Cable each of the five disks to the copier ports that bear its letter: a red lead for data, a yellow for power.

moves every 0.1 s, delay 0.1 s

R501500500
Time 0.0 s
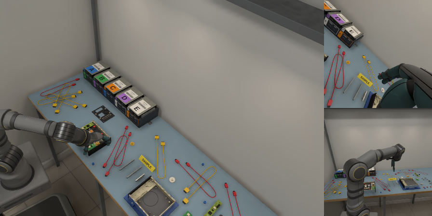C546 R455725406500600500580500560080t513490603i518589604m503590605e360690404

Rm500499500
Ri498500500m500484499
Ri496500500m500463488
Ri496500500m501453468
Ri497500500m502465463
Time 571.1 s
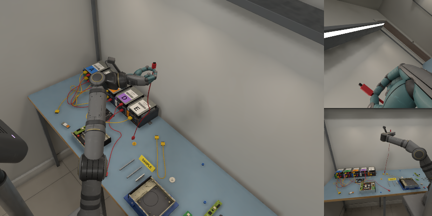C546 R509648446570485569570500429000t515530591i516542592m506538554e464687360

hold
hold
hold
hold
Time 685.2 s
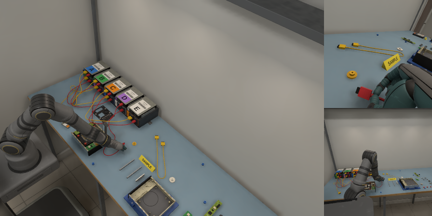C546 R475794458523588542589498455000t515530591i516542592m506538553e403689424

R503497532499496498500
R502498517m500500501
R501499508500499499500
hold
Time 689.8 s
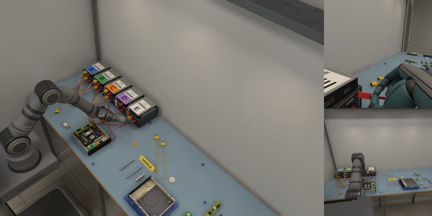C546 R482779493559567546575475439000t515530591i516542592m506538554e397696452

R500500499
hold
hold
R502499502
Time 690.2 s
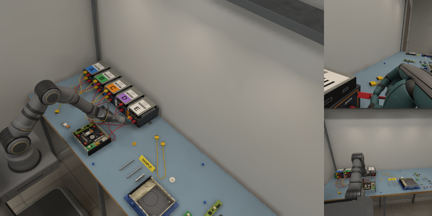C546 R482779493559567545575475439000t515530591i516542592m506538554e397696452

R504499504500499500500
R506498507
R508498509500498500500
R509498509
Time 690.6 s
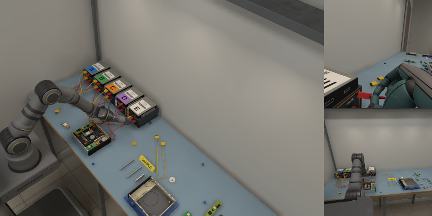C546 R482779494559567545575475439000t515530591i516542592m506538554e397696453

R508499507
R505499504501499500500
hold
R501499501
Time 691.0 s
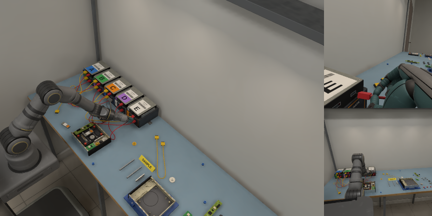C546 R485778496559567546576475440000t515530591i516542592m506538554e398697453

hold
hold
hold
hold
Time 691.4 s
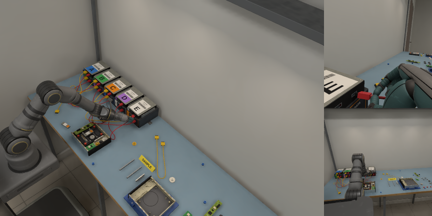C546 R485778496558566547576475440000t515530591i516542592m506538554e398697453

hold
R501500501
R502500502
R503500503
R503500503
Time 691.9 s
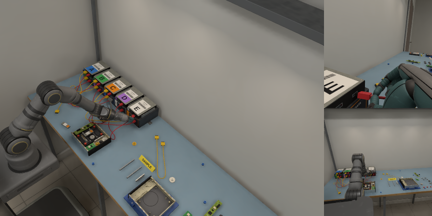C546 R485778497558566547576475440000t515530591i516542592m506538554e399698453

R503500503
R502501502500502500500
R501501501500507500500
R500501501500513500500
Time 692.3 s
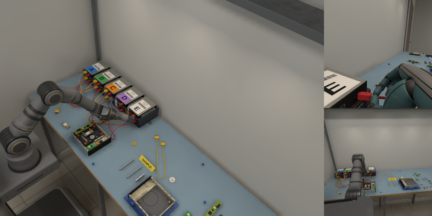C546 R486778497559566547576475440000t515530591i516542592m506538554e399698454

R499501502499519500500
R497501502499522501500
R496501504498522502500
R495501506497520503500
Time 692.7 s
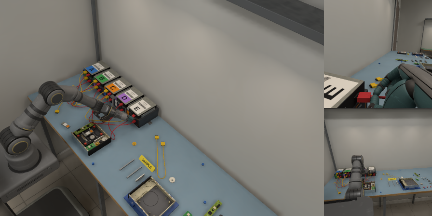C546 R486779497566566535564475427000t514530591i516542592m506538555e399701457

R497501506495514505500t501506497i501494496m500500499
R498501507494507506500t501507496i501493495
R500500506495502506500i501493495
R501500506496499505500t501508496i500493495m500500499
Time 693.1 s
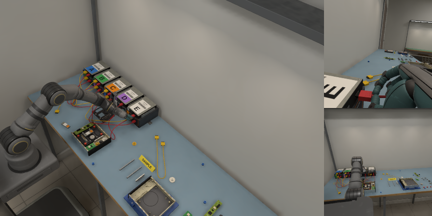C546 R484779498567571522554474420000t514531590i518541591m506538554e400705460

R502500505497499504500i501492495
Rt502508496
Ri502492495
hold
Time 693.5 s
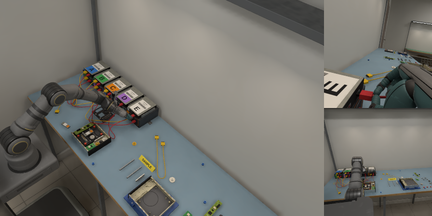C546 R484779499564574520555473421000t513531590i516541591m506538553e400705460

hold
hold
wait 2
R503500502
R504500501
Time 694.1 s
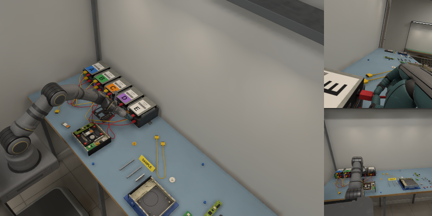C546 R484779499564574520555473421000t513531590i516542591m506538553e400705460

R504500499
R505500497
R506500496
R506500495
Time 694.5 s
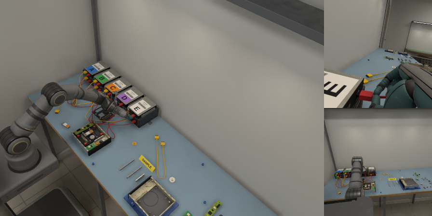C546 R485779498564574520556473421000t513531590i516541591m506538553e400705460

R505500496
R504500496
hold
R501500498
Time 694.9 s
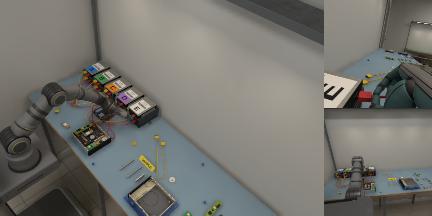C546 R486779497564574520556473421000t513531590i516541591m506538553e400705459

R500500500t502506497i501494496
R499499501t502504498i501496497
R499499503m500500501
R500499504
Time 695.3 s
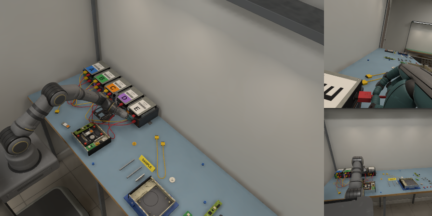C546 R485779497564574520556473421000t514530590i517541591m506538553e400705459

R500500504
R500500504t502505498i501495497
Ri501494497
Rt502506497i501494496m500500499
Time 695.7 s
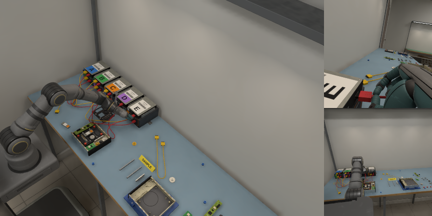C546 R485779498564574520556473421000t514531590i517541591m506538554e400705459

Rt502507497i501493495
R502501501t502508497i502492495
Rt502508496
hold
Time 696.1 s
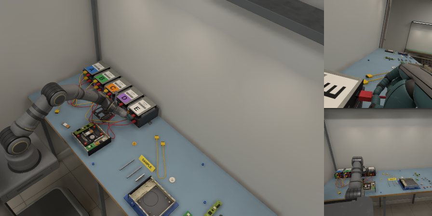C546 R485779498564574520556473421000t513531590i516541592m506538553e400705459

Ri502492494
Rt502510495i502490493
R502501502499496500500t503513493i503488491
R502501504497492501500
R502502506496490501500i503487491
R503502508496489501500
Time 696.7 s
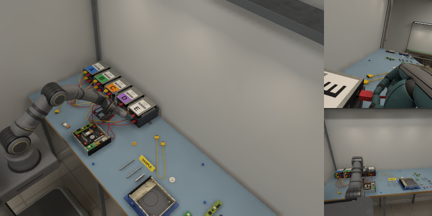C546 R485779498563575522559472424000t514531590i516542591m506538553e400704459

R504502510
R505501511
R505502511500497501500
hold
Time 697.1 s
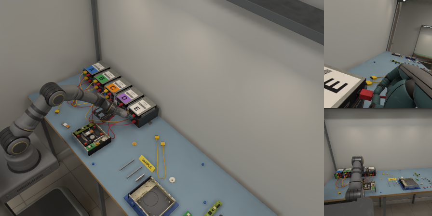C546 R485779498561576524564470429000t514531590i516542591m506538553e400703458

hold
hold
R502503510499497501500
R501503509499496501500
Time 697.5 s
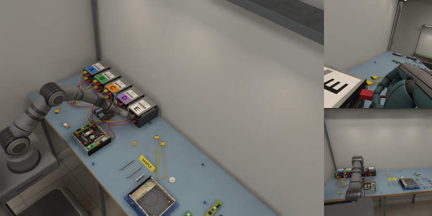C546 R485779498561576524565471430000t513532590i516543591m506538553e400703458

R500503508498493501500
R498503507498492501500
R498502507498492501500
R500502507
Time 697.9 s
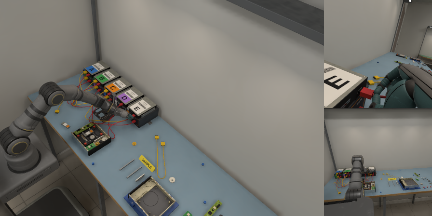C546 R484779499559577527569470434000t514532590i516542591m506538553e400702457

R503502508
R506502510
R507502512
R507502512
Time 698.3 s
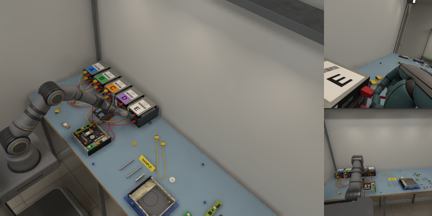C546 R484779500557577528571470436000t514532590i516542591m506538553e399701457

R506502510
hold
hold
hold
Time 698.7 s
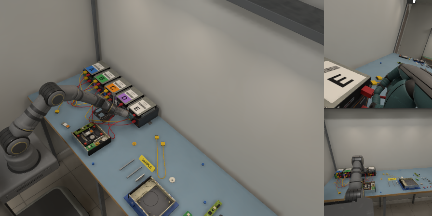C546 R485779500558577528571470436000t514532590i516542591m506538553e400703458

R503501508
R501501507i503487491
R500501505t502508495i502492494m500500502
R499501504t502501499i500502499m500500504
R499501504t501495500i499509500m500498507
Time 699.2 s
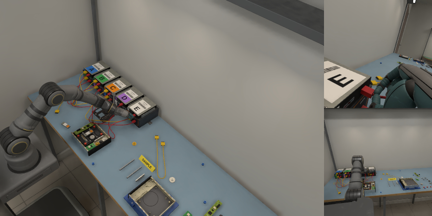C546 R485779500558577528571470436000t513532590i516542591m506538553e400702457

R499500503499499500500t501494501i499510501m499499507
R499497501i499509501
R498492498i499507501
R495480493i499505501m500500501
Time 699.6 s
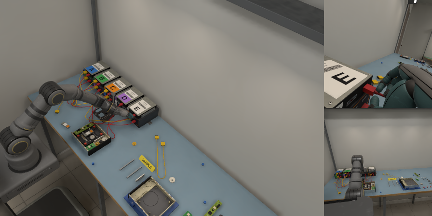C546 R484780501557577528572470437004t515527590i515551591m505536561e399702457

R490470489t500498500m500500501
R486462486i500500501
R485460485i500499500
R487467487
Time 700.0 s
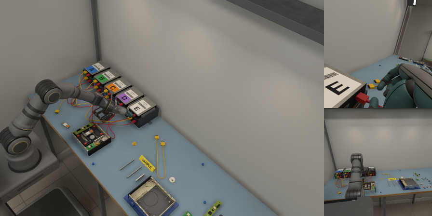C546 R482772499557577528572469437008t514525590i514556592m505536562e396696454

R491475490
R495485494
hold
hold
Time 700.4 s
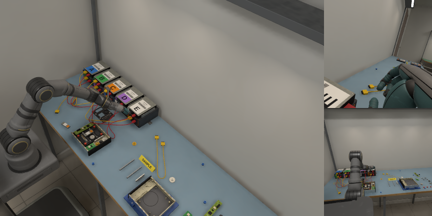C546 R478764495557577528572470437008t514525590i514555592m505536562e391690449

hold
hold
B500499500
B500490500
B501475500
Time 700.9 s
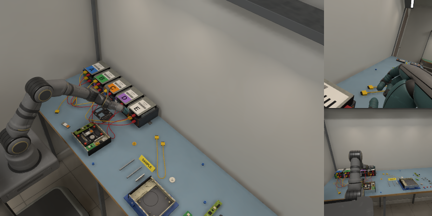C546 R478763495557577528572469437008t514524590i514555592m505536562e391689449

B502461500
B502456500
B501463500
B500479500
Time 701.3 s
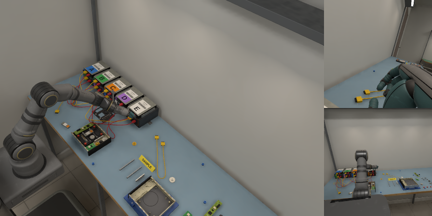C546 R488763486557577528572470437008t514524590i514555592m505536562e401689440

R498499502500500500500
R497499503
hold
hold
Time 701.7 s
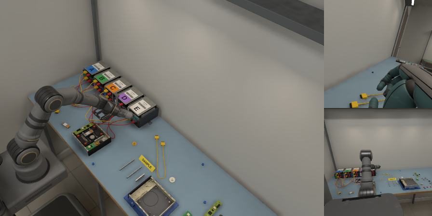C546 R492763483557577528572470437008t514524590i514555592m505536562e405689437

hold
hold
R506498500500498501500
R514495500500496502500
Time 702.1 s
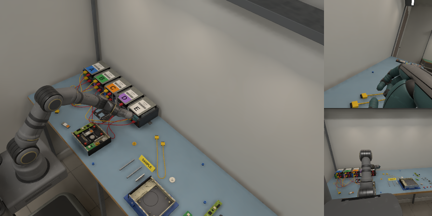C546 R492763483557577528572470437008t514524590i514555592m505536562e405689437

R529491501501491503500
R544488500501486505500
R558488498501479508500
R566490493500473510500
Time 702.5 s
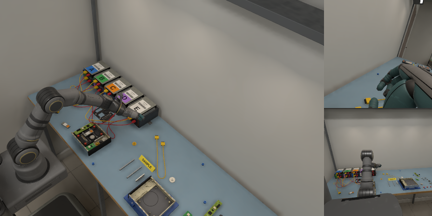C546 R500761484551579533578473444008t514524590i514555592m505536562e407690435

R564497486500470511500
R557506480500468511500
R545519474500467511500
R536529470500467510500
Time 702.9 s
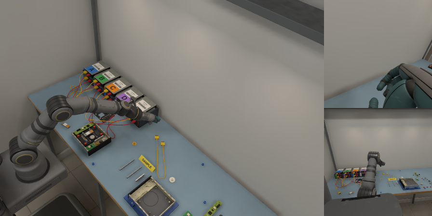C546 R517762481529585544594484470008t514524590i514555592m505536562e417694428

R525538468500471508500
R516543470501476507500
R508546477501482505500
R503547485501488504500
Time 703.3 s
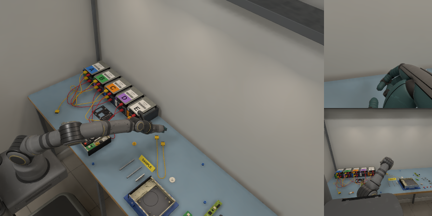C546 R524774472507587548600493499008t514524590i514555592m505536562e432707408

R500540493500492502500
R499530499500496501500
R499518501
hold
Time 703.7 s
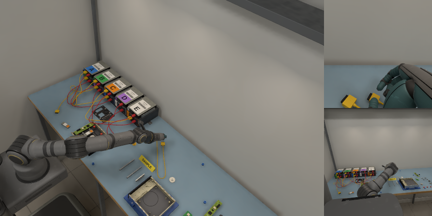C546 R524785469501587549600495507008t514524590i514555592m505536562e437719401

hold
R500502500
hold
R500500500
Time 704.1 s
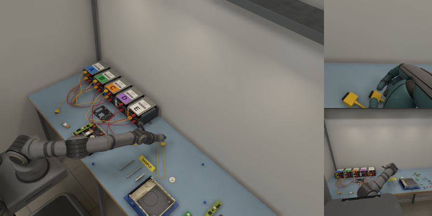C546 R524787470500587549600495507008t514524590i514555592m505536562e438720401

hold
R500503503
R500508507
R500518513500501500500
R500527519500502500500
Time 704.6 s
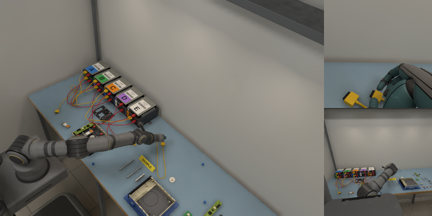C546 R524788471500587549600496507008t514524590i514555592m505536562e438720402

R500530519
R500530516
R500522510
R500516505
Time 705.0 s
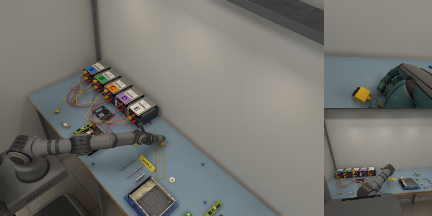C546 R524797476501587549600496506008t514524590i514555592m505536562e439724408

R500509502
hold
hold
hold
Rt500504501i501495500
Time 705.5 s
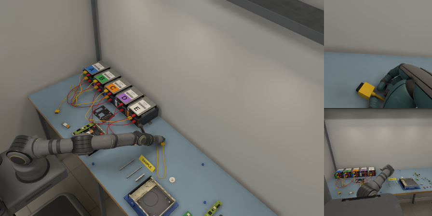C546 R524800477501587549600495506008t515525590i514555592m505536562e440726410

hold
Ri501495500
Ri500495500
Ri500495500
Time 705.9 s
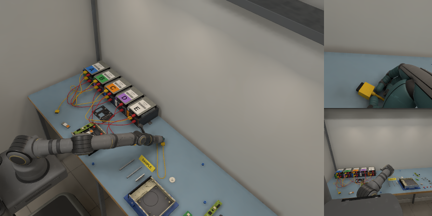C546 R524800477501587549600496506003t515527591i515550592m505536562e440726410

Rt499502500i500495500
Rt499503500i501495500
Rt499504500i501495499
Rt500505500i501495499
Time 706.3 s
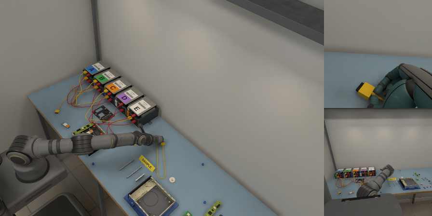C546 R524800477501587549600496506000t515529591i516544592m505536562e440726410

Ri500495498
R501500500t499505499
R501498500t499501499i500499499
R501494500t500504497i501496497m500500499
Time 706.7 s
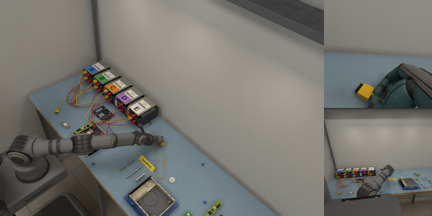C546 R524800477501587549600496506000t515530591i516542592m505536562e440726410

R501487500t501507496i502493495m500500497
R500481500t500507497
R499481500t500504498i501496497m500500497
R499485500m500500497
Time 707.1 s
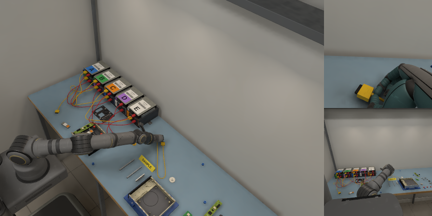C546 R524796477501587549600496506000t515530591i516542592m505536560e439725409

R500490500
Rm500500497
hold
R500499500m500501498
